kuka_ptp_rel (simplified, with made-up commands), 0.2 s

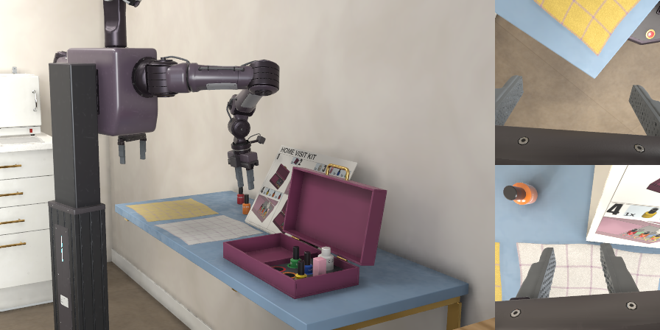R joints 94 53 -115 116 -65 -16 154, 428 -219 132, 15 -1 -99, -7 -100 0, 46. L joints 114 76 -129 139 -75 -8 76, 296 270 181, 0 0 -100, -96 -27 0, 110. Torso joints 814. Base. Camera -1158 -1817 607, 69 70 -18, 71 -71 0

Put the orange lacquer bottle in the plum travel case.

R: PTP_REL {A1 -1.45, A2 -9.07, A3 2.27, A4 -7.81, A5 -0.56, A6 2.49, A7 -0.01}
L: PTP_REL {A1 0.01, A2 0.05, A3 0.00, A4 0.04, A5 -0.02, A6 -0.02, A7 -0.01}
